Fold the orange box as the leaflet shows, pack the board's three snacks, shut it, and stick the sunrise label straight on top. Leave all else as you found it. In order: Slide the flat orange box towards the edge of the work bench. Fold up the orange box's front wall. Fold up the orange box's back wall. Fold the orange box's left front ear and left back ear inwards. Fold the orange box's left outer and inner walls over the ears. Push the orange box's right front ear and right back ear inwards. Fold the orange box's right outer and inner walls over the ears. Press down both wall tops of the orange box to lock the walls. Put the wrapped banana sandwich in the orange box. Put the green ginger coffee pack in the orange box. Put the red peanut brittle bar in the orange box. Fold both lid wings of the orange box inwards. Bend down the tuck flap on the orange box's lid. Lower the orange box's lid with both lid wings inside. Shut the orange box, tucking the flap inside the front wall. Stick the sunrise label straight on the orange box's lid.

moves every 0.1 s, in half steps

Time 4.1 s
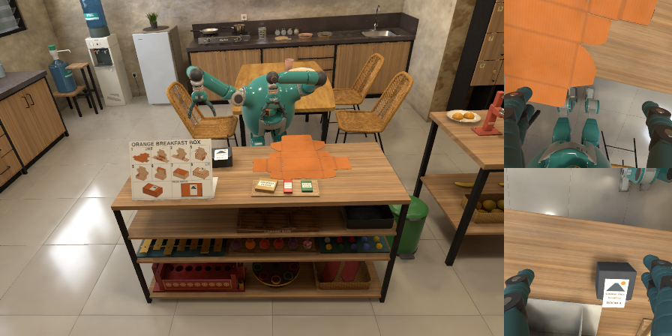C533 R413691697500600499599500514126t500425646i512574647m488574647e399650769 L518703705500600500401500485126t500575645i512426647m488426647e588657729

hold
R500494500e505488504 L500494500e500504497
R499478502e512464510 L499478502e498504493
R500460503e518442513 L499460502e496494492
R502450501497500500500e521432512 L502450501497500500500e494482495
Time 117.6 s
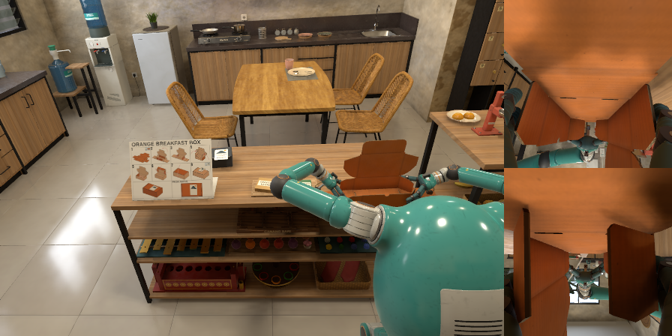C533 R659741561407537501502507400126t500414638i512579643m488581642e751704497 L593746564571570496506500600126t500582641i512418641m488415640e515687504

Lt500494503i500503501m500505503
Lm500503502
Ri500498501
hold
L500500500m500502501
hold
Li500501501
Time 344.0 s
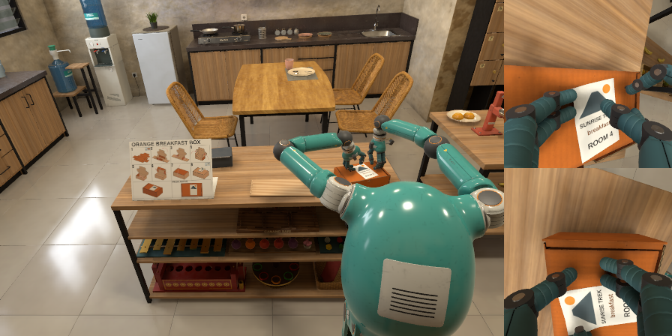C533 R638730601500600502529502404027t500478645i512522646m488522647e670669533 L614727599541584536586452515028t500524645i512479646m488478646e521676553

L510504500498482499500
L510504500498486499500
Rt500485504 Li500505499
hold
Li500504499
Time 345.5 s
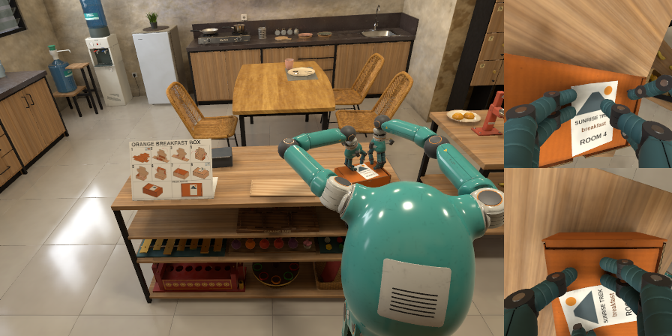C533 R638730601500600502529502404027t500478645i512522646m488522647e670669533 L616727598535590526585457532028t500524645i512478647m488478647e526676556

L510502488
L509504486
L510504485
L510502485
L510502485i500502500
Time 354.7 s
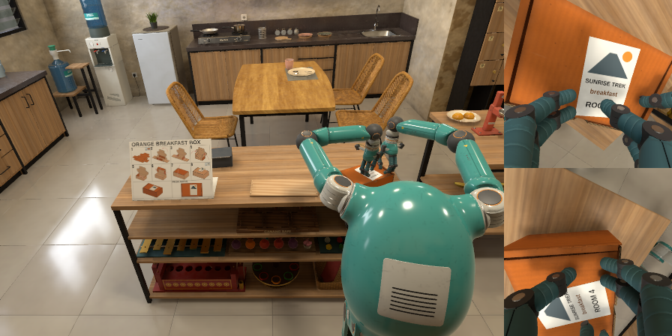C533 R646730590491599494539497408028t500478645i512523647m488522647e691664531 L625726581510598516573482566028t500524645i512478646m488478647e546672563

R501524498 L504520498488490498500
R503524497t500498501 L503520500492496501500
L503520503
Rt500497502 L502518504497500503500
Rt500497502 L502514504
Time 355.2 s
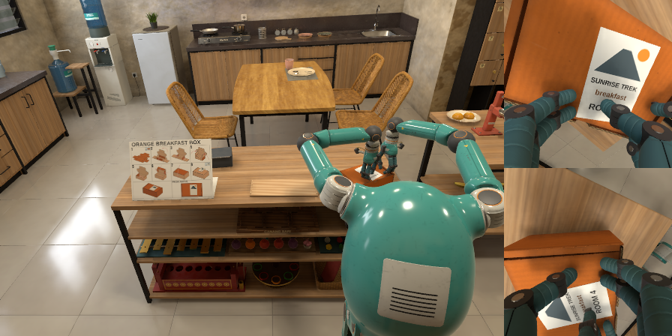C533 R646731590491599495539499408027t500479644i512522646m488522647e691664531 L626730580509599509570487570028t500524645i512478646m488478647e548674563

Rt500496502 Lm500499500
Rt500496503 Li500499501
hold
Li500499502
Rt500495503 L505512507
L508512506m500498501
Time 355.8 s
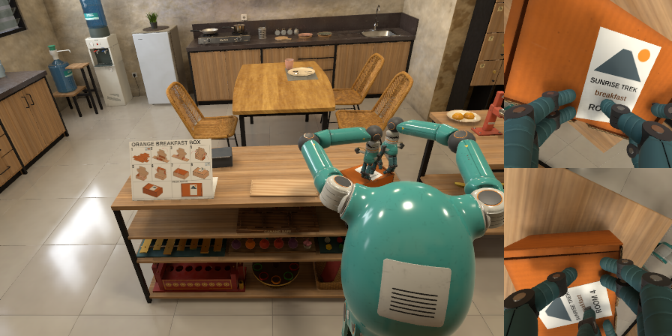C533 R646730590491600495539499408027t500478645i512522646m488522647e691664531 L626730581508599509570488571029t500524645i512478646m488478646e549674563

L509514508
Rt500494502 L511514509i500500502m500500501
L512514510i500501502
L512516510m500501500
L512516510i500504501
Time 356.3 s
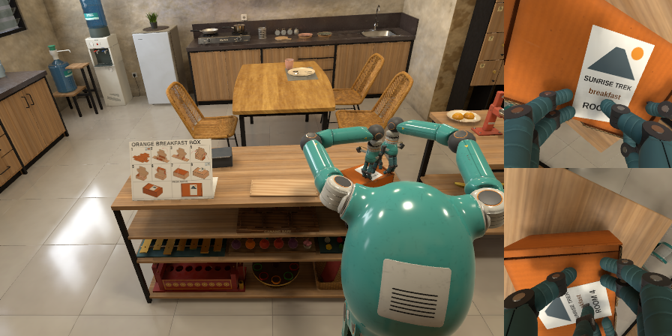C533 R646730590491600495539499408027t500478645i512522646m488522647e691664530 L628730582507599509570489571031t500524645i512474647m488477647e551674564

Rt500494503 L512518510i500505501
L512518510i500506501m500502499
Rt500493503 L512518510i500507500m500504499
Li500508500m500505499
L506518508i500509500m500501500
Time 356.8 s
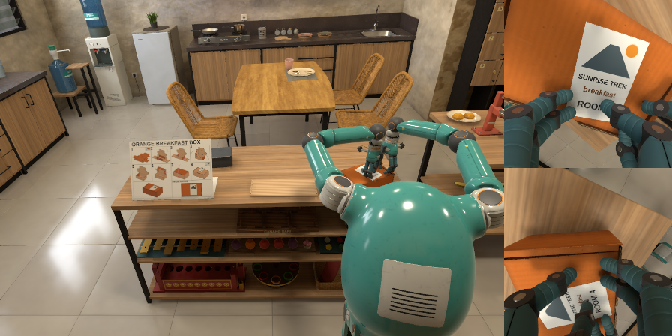C533 R646730590491600495539499408028t500478646i512522646m488522647e691664530 L629730583507599509570489571030t500524645i512474647m488478647e553674564

Li500509500
L505518507i500510500
Rt500493502
L500512503504500498500i500511499
Rt500492502 L497506500507500501500i500511499
L493500499509500502500i500511498
L490498497510498503500
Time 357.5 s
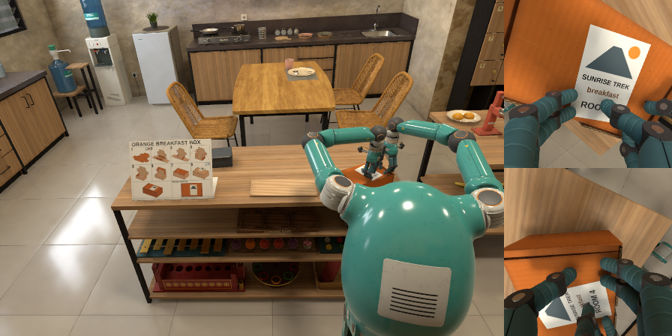C533 R646730590491599495539499408027t500478645i512522646m488522647e691664530 L628730582504599513570487571026t500524645i512483647m488478647e552674564

L488500495512496505500i500507498
L491504495510496503500i500496500
Rt500491503 L496508499506498502500i500493501
L499512502i500493501
L502512504
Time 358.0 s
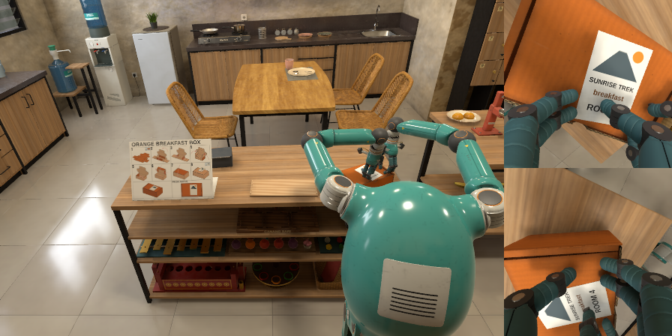C533 R646730590491599495539499408028t500477645i512522646m488522647e691663530 L627730580502598520568485571026t500524645i512480646m488480646e552673564

L503512505m500498501
L505512507
Rt500491503 L506512508i500499500m500498502
L508512509m500498502
L509512508
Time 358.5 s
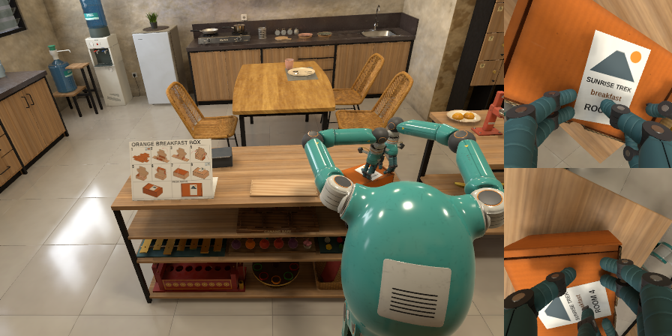C533 R646730590491600495539499408028t500477645i512522646m488522647e691663530 L627730581501598519568485571029t500524645i512479647m488477646e553673564

L509514508m500500502
L509514508
L509514508m500501502
L511514509m500502502
L511516509m500503501
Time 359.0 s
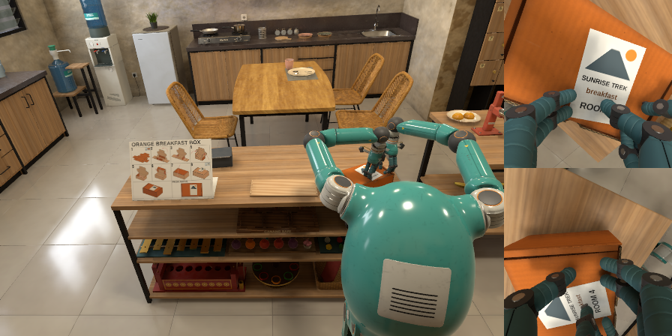C533 R646730590491600495539499408028t500477645i512522646m488522647e691663530 L629729582501598519569486571031t500524645i512478647m488473647e554673564

L511516509m500505501
Lm500507500
Lm500509500
Lm500511499
Rt500492502 Lm500512499
L506518505503498497500m500513499
L506518505508498494500m500514499
L506516505513500487500m500515498
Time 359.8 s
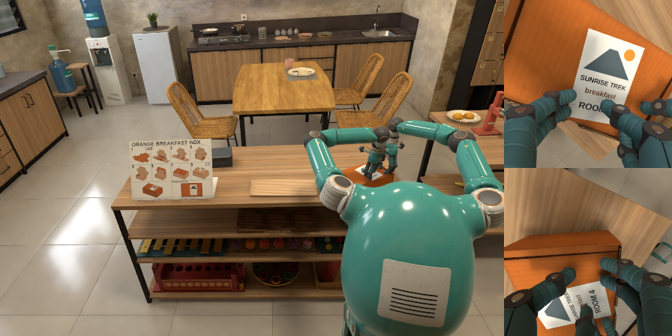C533 R646730590491600495539499408028t500477645i512522646m488522647e691664530 L629729582502598520569484571031t500524645i512478647m488472648e554673564

L506516505514500486500m500516498
Rt500493503 L506516505511500486500m500517497
L508516506511500486500m500518497
L508516506511500486500m500518497
L508516506511500486500m500519497
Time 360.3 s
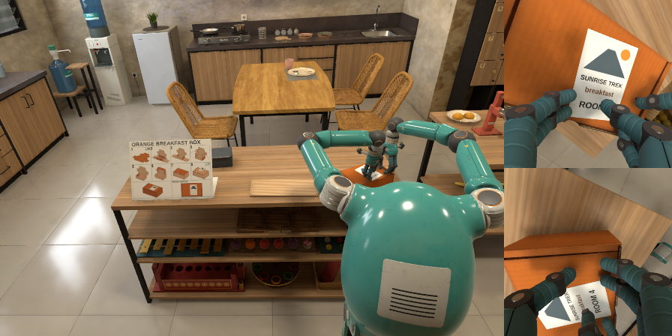C533 R646730590492600495539499408028t500477645i512522646m488522647e691664530 L628729581512595528567471568031t500524645i512478647m488473647e547673563

L509516508511500486500m500520496
Rt500494502 L506514508512500489500
L505510507512500489500m500514497
Rt500498501 L503508505510500488500m500512497
Rt500499501 L502508507509500489500m500510498
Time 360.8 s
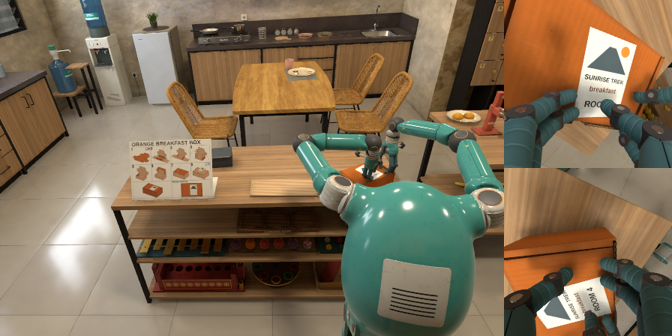C533 R647730591492600496538499407032t500473646i512522646m488522647e692663530 L628729581521591536565459564026t500524645i512479646m488483646e542675562

Rt500500501 L502506507509500489500i500498501m500509498
L502506507509500489500m500507498
Rt500501501 L502506507510500491500i500497501m500507498
L502506507509500492500m500506498
Rt500502501 L504506508505500494500m500505498
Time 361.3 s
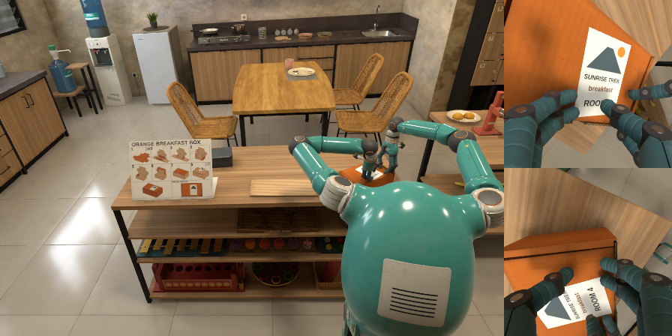C533 R647730591492600496538499407031t500474646i512522646m488522647e692663530 L628729581528586542562450561026t500524645i512479646m488482646e537676561

Rt500502501 L504506508m500504498
Rt500503501 Li500497501m500504499
Li500496501m500504499
Lm500504499
Rt500503500 L502506507m500503499
L502504507500500497500i500496502
Rt500504500 L502502507m500502500
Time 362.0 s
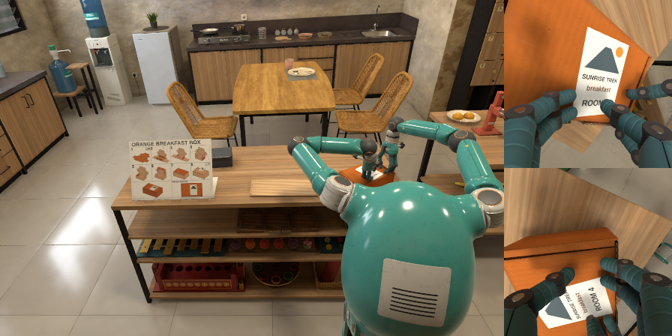C533 R647730591491600496538500408030t500475646i512522646m488522647e692663530 L628729581530585542561449560027t500524645i512478646m488480646e537676560

L501500506498500499500
L501500506498500499500m500502499e498492499
Rt500504500 L501498506498500499500
L500498503498500499500
Rt500504500 L500496503498500499500
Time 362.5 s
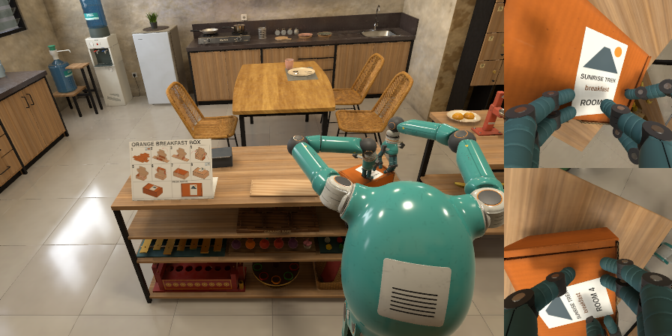C533 R647730591491600496538500408029t500476646i512522646m488522647e692663530 L628728581531586541560449561029t500524645i512476648m488478647e536675560

Li500499500m500503499
Rt500504500 Li500501499
Li500502499
Li500502499
R498524490
R498520493
R498518496
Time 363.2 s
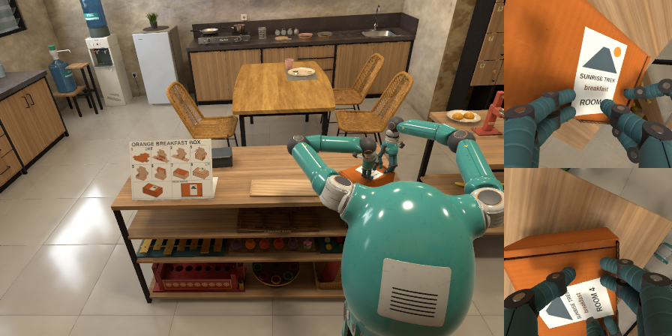C533 R647730591491600496538499408028t500477646i512522646m488522647e691663531 L629728581531586541560449561029t500524645i512477647m488478647e536675560

R498514499
R500510500 L497500503498500499500
L498498506488500498500
Rt500502499 L498494509480498496500
L500492510475498495500
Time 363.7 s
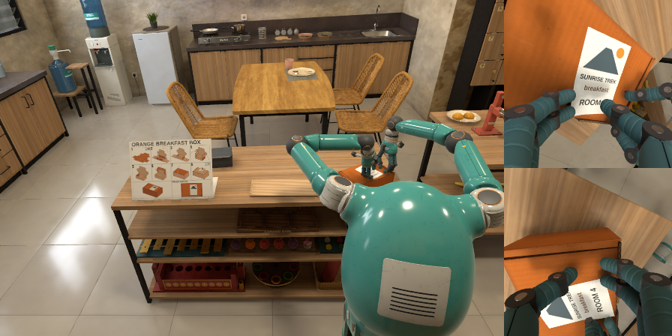C533 R646730592492599494539498408026t500479645i512522646m488522647e689664531 L628727582533589532558454567029t500524645i512477647m488477647e535675560

Rt500501499 L500492510475498495500m500504498
L500494510478498495500
R503508497t500500501 L498494509480496496500
L498496509480496496500
L499496507483498496500
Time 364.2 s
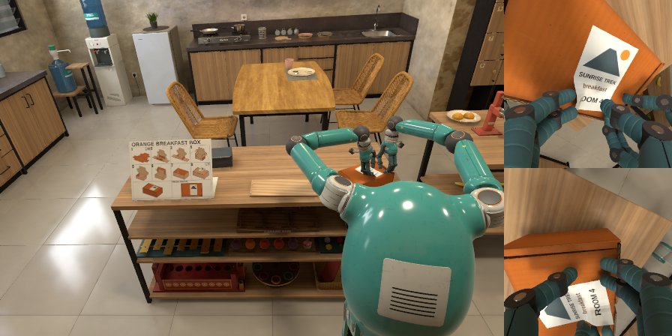C533 R646730592492599494539497408026t500479645i512522646m488522647e689664531 L628725584536592515555467577028t500524645i512477647m488480646e535675560

Rt500499500 L499498504490500497500
hold
Rt500498500 Lm500499500
Lm500498501
Rt500498501 Lm500497501
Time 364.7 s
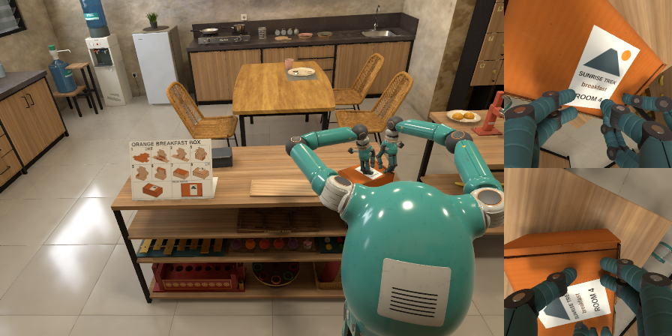C533 R646730592492599493539497408027t500478645i512522646m488522647e689664531 L628725584537592512554468578028t500524645i512477647m488479646e534676560

Lm500498501
Rt500498501
Rt500497501
hold
L500502500
Rt500497501
hold
R502510501 L500504500501500508500
R502512501t500496501 L501508496503502521500
R503516500 L502512494507504529500
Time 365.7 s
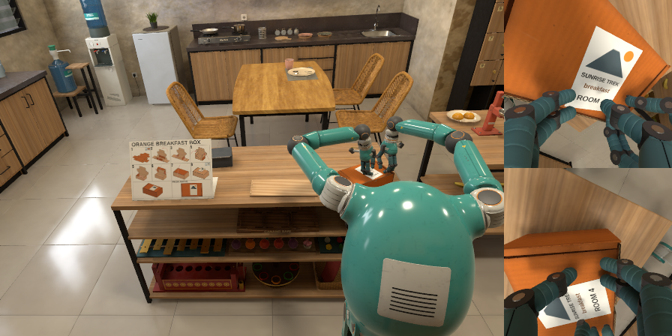C533 R646730592492599493539497408027t500478645i512522646m488522647e689664531 L628726584530594513557471577029t500524645i512477647m488478646e538675561

R503518500t500495502 L502512494509504530500
R503520500 L499512494507504529500
L499512494506504531500
Rt500494503 L503512497505504525500
L503512500504502517500
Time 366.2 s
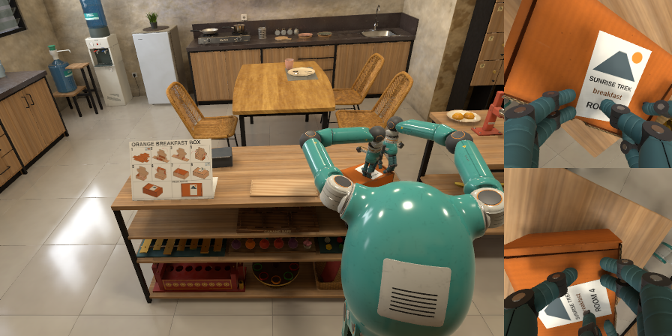C533 R646730592491599494539498408026t500479644i512522646m488522647e690665531 L627729582506598518566482573029t500524645i512477647m488478646e551672563

Rt500493503 L500514500
L502514501
Rt500492503 L502514504
L506514505
L508514506m500498502
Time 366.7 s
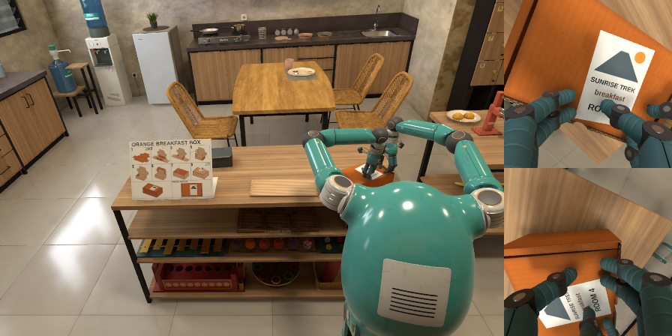C533 R646730592491599494539498408027t500478645i512522646m488522647e690664531 L627730582501598519567485573028t500524645i512477647m488479645e553672564

L509514508500500500500
Rt500492502 L509514508
L511514509
L511514509m500500503
L509514510
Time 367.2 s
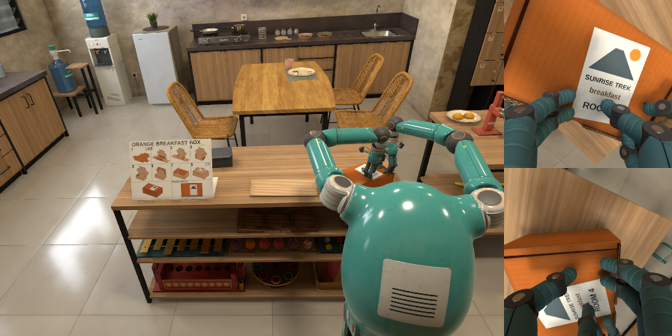C533 R646730592491599494539498408027t500478645i512522646m488522647e690665531 L629730583501598519567486572030t500524645i512478647m488476646e555672564

Rt500492503 L509516510m500502502
L511518509
Lm500505501
Lm500507501
L508520506m500508501
Lm500509501
Lm500510500
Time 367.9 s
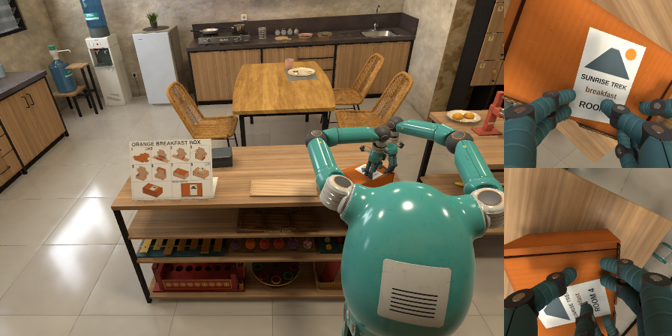C533 R646730591492599494539498408027t500478645i512522646m488522647e690664531 L630729584500598518568486572032t500524645i512478647m488472647e556672564

L506520505507500495500m500512500
L506518505512500489500m500512499
L506518505514500486500m500513499e476504498
L506518505513500487500m500515498e478502498
L506518505511500486500m500515498
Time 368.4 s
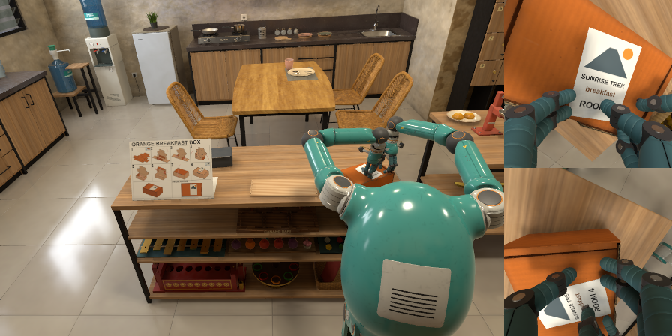C533 R646730591492600495539498408028t500478645i512522646m488522647e690665531 L630729583506597524568479570031t500524645i512478647m488473648e552671564

Rt500492502 L505518507511500486500m500516498
L502516507513500487500
L502514504511500486500m500510499
Rt500499501 L502512504510500488500
Rt500500501 L502510504509500489500m500507499
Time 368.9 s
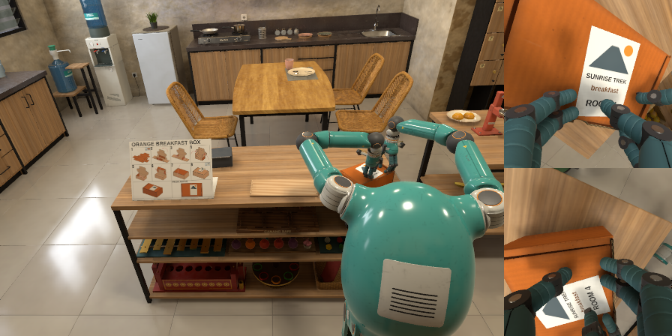C533 R647730592492600495538499407033t500472646i512522646m488522647e690664531 L629729583517593533566465567026t500524645i512479646m488482646e546673563

Rt500501501 L503510505509500489500
Rt500501501 L502510504509500489500m500505500
Rt500502501 L502510504509500489500m500504500
Rt500503501 L502508504509500489500m500503500
L502508504509500489500i500498501m500502500
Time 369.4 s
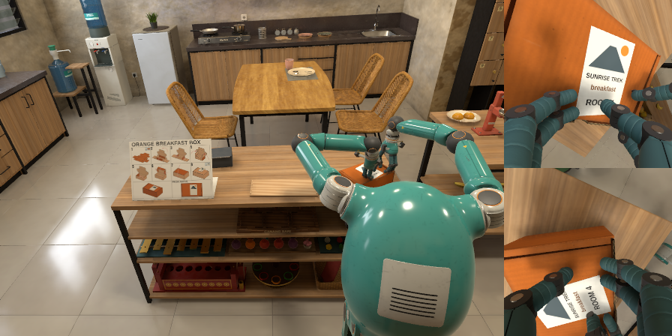C533 R647730592492600496538499407032t500474646i512522646m488522647e690664531 L629729582524589539563455563026t500524645i512479646m488482646e541674561

Rt500503500 L501508506509500489500m500501500
Rt500504500 L501508506506500492500i500497501m500501500
L502508507504500495500m500500501
Rt500504499 Lm500499501
Rt500505499 Li500497502m500499501
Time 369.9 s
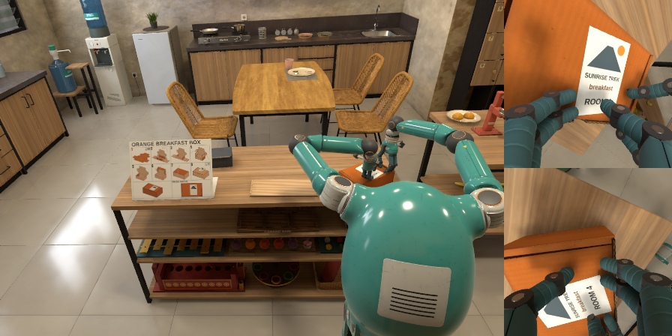C533 R647730593492600496538499408031t500475646i512522646m488522647e690664531 L629729582529586543561449561026t500524645i512479646m488481646e538675561

Lm500498501
Rt500505500
L504510508i500497501m500497500
Rt500505500 L505510509i500496501
L505510509500498500500m500497501
L506510508
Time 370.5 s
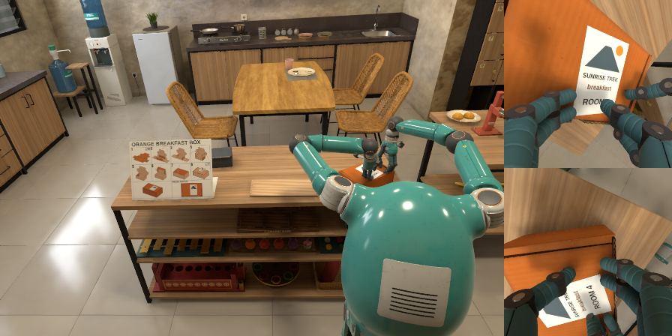C533 R647730592492600495538499408029t500476646i512522646m488522647e690664531 L629729582529586543561449561028t500524645i512478647m488479646e539675561

L506512508500500500500
Rt500504499 L508512509
L508512512500500500500m500499502
hold
hold
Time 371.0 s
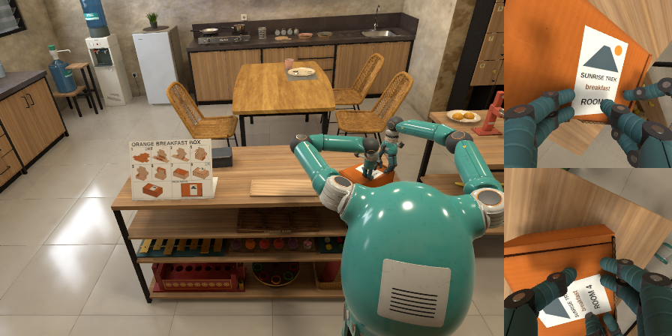C533 R647730592492600495538499408027t500478645i512522646m488522647e690665531 L630728583528586542562451561030t500524645i512476647m488476646e540674561

Li500499500m500501502
hold
Rt500502500 Lm500502502
L508514509500498500500i500501500
L509514510499498502500
Rt500502501 L511516512497498503500m500503502
L511516512495498503500i500501500
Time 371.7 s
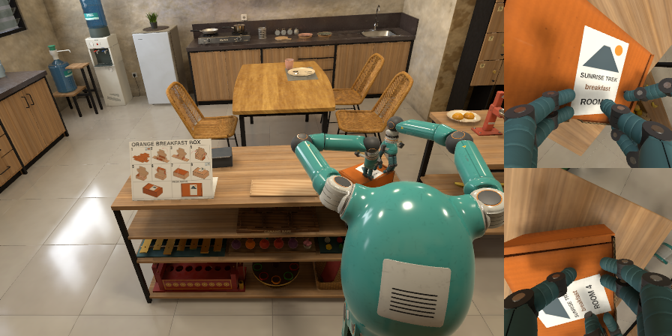C533 R647730592492600495538499408027t500478645i512522646m488522647e690665531 L630728583526588540562453562030t500524645i512477647m488476646e541674562

L513516513495498503500m500504502
L513518513497498503500
Rt500501500 L511518512499498502500m500505502
Lm500506501
Lm500506501
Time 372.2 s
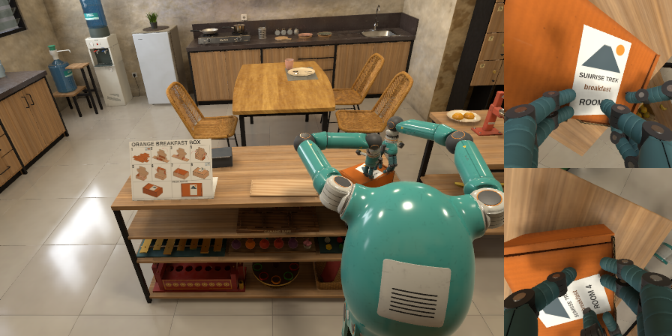C533 R647730592492600495538499408028t500477645i512522646m488522647e690665531 L631728584522591535564459565030t500524645i512478647m488476647e544673562

hold
Lm500507501
Rt500501501 L508516509
L507514511504498495500
L505510509504498493500m500507500
L505508509502500491500m500508500
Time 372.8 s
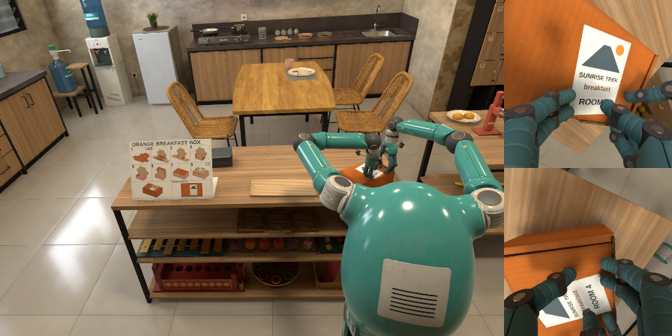C533 R647730592492600495538499408028t500477646i512522646m488522647e690665531 L631728584524590536563458565030t500524645i512478647m488476648e543674562

L505506509499500492500m500509499
R501520496t500500501 L504502511496498492500
L503500513493498489500m500510498
L501498511492498488500m500511498e484498494
L502496510492500491500m500513497
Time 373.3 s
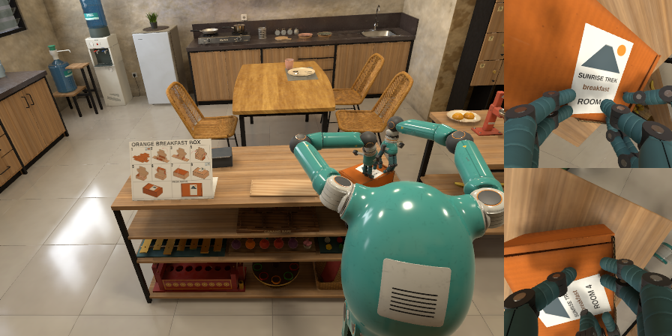C533 R647730592491600495539499408027t500478646i512522646m488522647e690664531 L630728584530591530560458568031t500524645i512478647m488474649e539674561

L504496508497500495500m500513496
Rt500499500 Lm500514495
Lm500515495
Lm500516495
Rt500499501 L504498508500498497500m500516495
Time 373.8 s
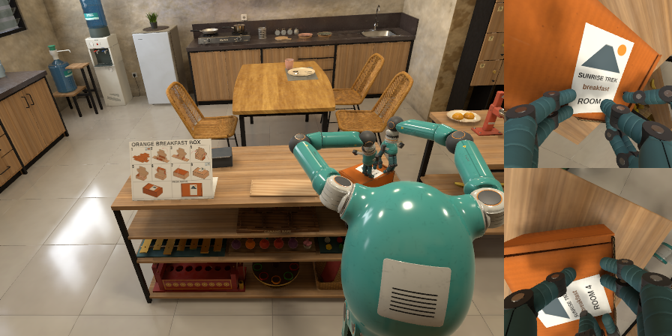C533 R647730592492600495539498408028t500477645i512522646m488522647e690664531 L630728584531591528560458569030t500524645i512478647m488474648e538674561

L502496510495498496500m500516494
L501494511492498494500m500517494
L501494511491498492500i500499500m500517494
L501494511491496495500m500517494
L501494511491496495500m500517493
